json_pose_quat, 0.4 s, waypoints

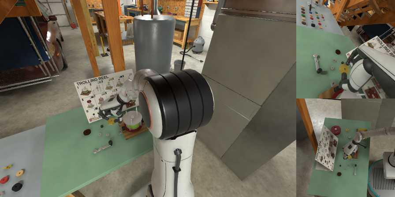R 565 3 119, 3 3 -100, 78 62 4, 21, tips 24 38 155, 24 95 157, 9 64 89, -15 60 80, -31 59 73. Base. Camera 12 108 722, 64 -43 -63, -56 -83 0
{"arm": {"position": [0.565, 0.003, 0.119], "rotation": [0.009, 0.433, 0.901, 0.019], "gripper": 0.021, "thumb": [0.024, 0.038, 0.155], "index": [0.024, 0.095, 0.157], "middle": [0.009, 0.064, 0.089], "ring": [-0.015, 0.060, 0.080], "little": [-0.031, 0.059, 0.073]}, "base": [0.000, 0.000, 0.000]}

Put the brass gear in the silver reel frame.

{"arm": {"position": [0.540, -0.130, 0.204], "rotation": [0.006, 0.533, 0.846, 0.013], "gripper": 0.005, "thumb": [0.025, 0.050, 0.150], "index": [0.026, 0.084, 0.152], "ring": [-0.015, 0.061, 0.079], "little": [-0.030, 0.059, 0.073]}}
